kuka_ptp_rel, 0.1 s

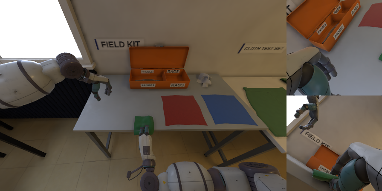R joints 50 36 -95 122 -72 -91 95, 494 -3 836, 86 1 -50, 50 1 86, 0, tips 21 50 152, 30 70 155, 6 69 153. L joints 89 64 -68 117 70 -68 22, 650 250 994, -12 7 -99, -85 50 14, 49, tips 22 -23 153, 30 -92 155, 6 -93 155. Torso joints 482. Base. Head 0 45. Camera 196 0 1448, 71 0 -71, 0 -100 0

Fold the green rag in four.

R: PTP_REL {A1 0.41, A2 -0.04, A3 -0.48, A4 -0.04, A5 0.19, A6 -0.35, A7 0.14}
R: GRIP(12.5)
R: SET_thumb({thumb_x -0.2, thumb_y -1.6, thumb_z 0.2})
R: SET_index({index_x 0.1, index_y 1.2, index_z 0.0})
L: GRIP(49.4)
